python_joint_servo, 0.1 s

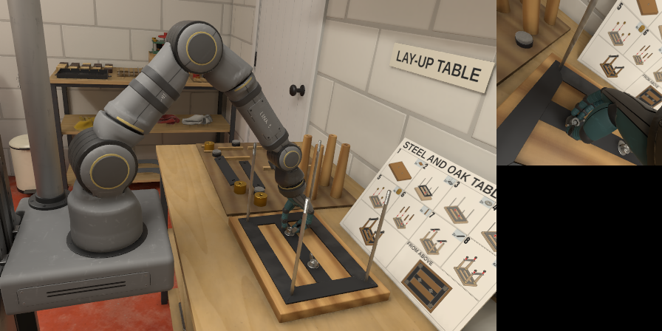R joints -14 33 -7 110 1 17 23, 494 68 50, -26 15 -95, 93 -22 -29, 17, tips 12 25 104, 20 54 105, 5 55 105. Torso joints 582. Base. Camera 90 -668 571, 32 86 -40, 95 -31 9
arm.servo_j([-0.240, 0.574, -0.127, 1.922, 0.026, 0.294, 0.395])
arm.gripper.move(0.017)
arm.move_thumb(0.012, 0.025, 0.104)
arm.move_index(0.020, 0.054, 0.105)
arm.move_middle(0.005, 0.055, 0.105)
torso.move(0.582)
base.move(0.000, 0.000, 0.000)

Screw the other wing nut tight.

arm.servo_j([-0.672, 0.653, -0.537, 1.899, 0.081, 0.411, 1.026])
arm.gripper.move(0.015)
arm.move_thumb(0.014, 0.026, 0.104)
arm.move_index(0.020, 0.054, 0.106)
arm.move_middle(0.005, 0.054, 0.105)
